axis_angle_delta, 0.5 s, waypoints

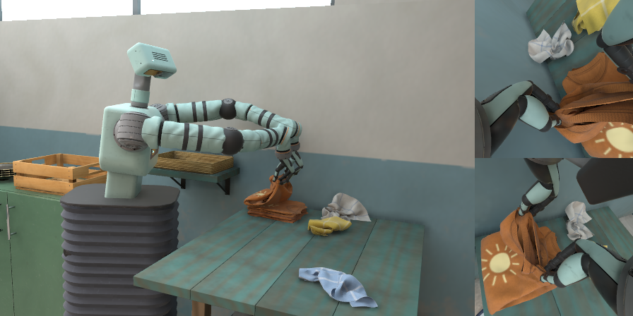R 575 72 951, -47 23 -85, 88 13 -45, 2, tips 14 24 106, 18 39 104, 4 39 105. L 630 185 953, -47 22 -86, -88 -4 47, 0, tips 5 -28 103, 17 -35 103, 3 -42 108. Base. Camera 351 -1637 1324, 3 99 -16, 100 -3 3

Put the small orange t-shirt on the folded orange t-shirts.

right position: 2.9 -1.8 -4.4; rotation: -0.47 -0.88 0.01 8.6; gripper: 0.0; thumb: 0.4 4.5 -2.5; index: -0.4 -2.5 -1.6; middle: 0.0 -1.2 -0.8
left position: 2.9 -1.7 -4.5; rotation: -0.42 -0.91 0.02 8.6; thumb: 1.3 -3.6 -2.0; index: -0.4 2.0 -1.4; middle: 0.2 1.8 -1.2
base: 0.0 0.0 0.0
